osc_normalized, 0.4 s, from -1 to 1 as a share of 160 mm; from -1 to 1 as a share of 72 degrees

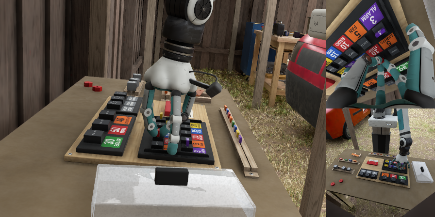R 577 285 906, 14 0 -99, 99 -4 14, 2, tips 0 -7 145, 89 -29 145, 6 8 147, -5 8 147, -89 -29 145. Base. Camera 592 1028 1153, -3 -96 -26, -100 0 8

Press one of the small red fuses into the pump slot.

[0.008, 0.010, 0.039, 0.001, -0.002, 0.000, 1.00, -0.006, -0.055, 0.045, 0.000, 0.000, 0.000, 0.039, 0.043, 0.042, -0.046, 0.060, 0.056, 0.000, 0.000, 0.000, 0.000, 0.000, 0.000]
